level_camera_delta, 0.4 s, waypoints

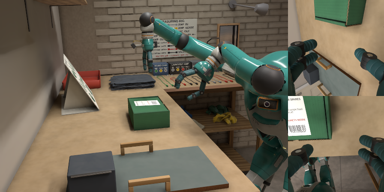R 15 238 1369, 1 100 0, -15 1 99, 72, tips 0 -45 145, 12 44 147, -12 44 146. L 156 291 1103, -72 68 -11, 67 73 10, 59, tips 0 38 145, 12 -37 147, -12 -37 147. Base. Camera 455, -1 27 96, 100 3 0

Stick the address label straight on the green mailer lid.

done
